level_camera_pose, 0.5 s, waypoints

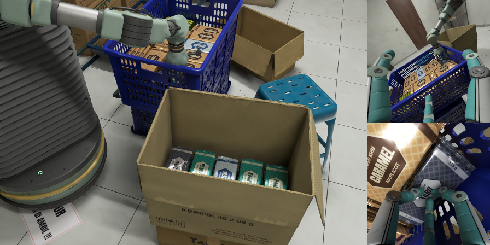R -42 847 1040, 0 100 -5, -20 -5 -98, 17, tips 0 -20 145, 13 8 144, -12 9 145. L -359 579 1329, 80 13 -58, -58 -4 -81, 142, tips 0 82 147, 71 -41 147, -71 -41 147. Camera 1346, -1 73 69, 100 2 0
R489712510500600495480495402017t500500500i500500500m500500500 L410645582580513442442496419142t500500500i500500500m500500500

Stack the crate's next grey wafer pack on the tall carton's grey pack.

R490703511500600495480495402000t500507497i495497498m508494496 L410645582580513442442497419142
